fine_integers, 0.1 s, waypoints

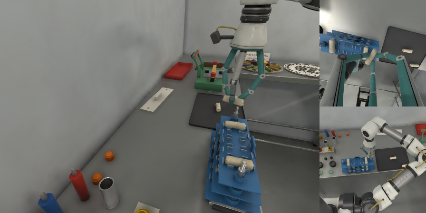R 460 -218 180, 1 -1 -100, -21 -98 1, 20, tips 0 -18 199, 13 9 199, -13 8 199. Base. Camera 488 263 414, 35 -78 -52, -92 -40 -2
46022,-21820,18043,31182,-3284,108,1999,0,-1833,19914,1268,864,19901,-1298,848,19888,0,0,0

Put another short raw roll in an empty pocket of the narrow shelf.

44414,-17768,17129,31405,-62,-86,597,0,-1322,19786,1008,535,19769,-1073,488,19788,3,24,1
